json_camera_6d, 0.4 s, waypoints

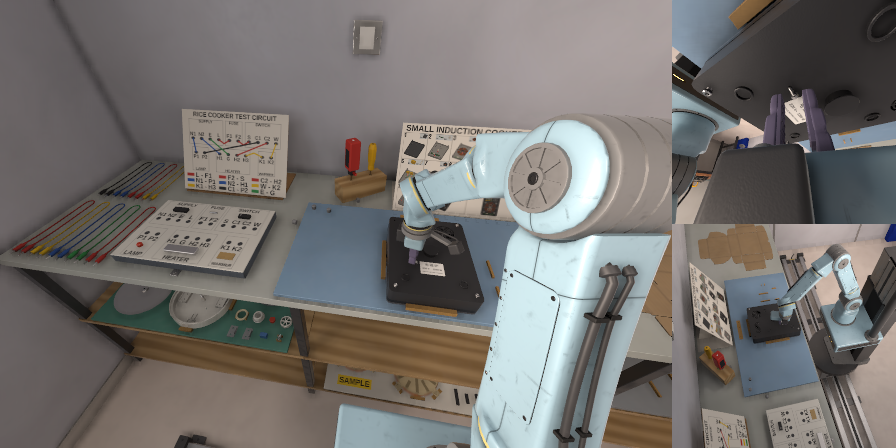R 196 86 662, 9 77 63, 44 -59 67, 19. Base. Camera 599, 0 -74 -67
{"arm": {"position": [0.196, 0.086, 0.662], "rotation": [-0.893, -0.218, 0.394, 0.442, -0.594, 0.672], "gripper": 0.019}, "base": [0.000, 0.000, 0.000]}

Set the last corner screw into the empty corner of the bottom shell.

{"arm": {"position": [0.197, 0.082, 0.666], "rotation": [-0.533, -0.331, 0.779, 0.833, -0.370, 0.412], "gripper": 0.019}, "base": [0.000, 0.000, 0.000]}
